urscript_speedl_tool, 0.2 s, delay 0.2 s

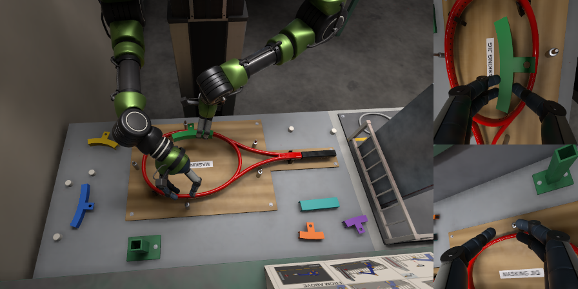R -79 684 202, 19 88 -43, -97 23 6, 31, tips 0 -25 145, 12 24 147, -12 24 147. L -34 729 427, -18 93 -32, 1 33 94, 17, tips 0 18 145, 12 -16 147, -12 -16 146. Base. Camera 825, 2 89 46, 100 -2 0

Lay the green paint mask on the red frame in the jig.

speedl(in_tool([0.000, 0.000, 0.000, 0.00, 0.00, 0.00]), a=5) # right
rq_move(190) # right
set_thumb([0.000, 0.000, 0.000]) # right
set_index([0.000, 0.000, 0.000]) # right
set_middle([0.000, 0.000, 0.000]) # right
speedl(in_tool([0.006, 0.013, 0.010, -0.04, -0.02, -0.03]), a=5) # left
rq_move(251) # left
set_thumb([0.000, 0.000, 0.000]) # left
set_index([0.000, 0.000, 0.000]) # left
set_middle([0.000, 0.000, 0.000]) # left
set_base([0.000, 0.000, 0.00])
